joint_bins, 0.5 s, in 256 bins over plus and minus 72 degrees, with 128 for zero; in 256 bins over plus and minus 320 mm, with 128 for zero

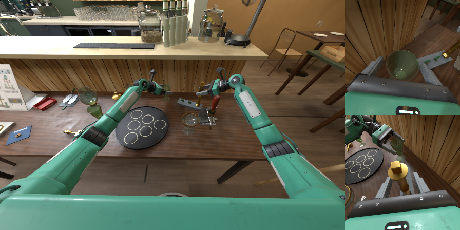R joints 46 30 -28 82 -95 69 -45, 739 -164 144, 33 79 -52, 92 -39 -1, 58. L joints 52 17 -40 68 -111 50 -31, 824 55 92, 52 -68 -52, -79 -61 1, 100. Torso joints 579. Base. Camera 135 1 588, 67 1 -75, 1 -100 0

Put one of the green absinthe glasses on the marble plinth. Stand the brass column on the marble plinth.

128 128 128 128 128 128 128 134 128 128 128 127 128 128 128 232 128 128 128 128
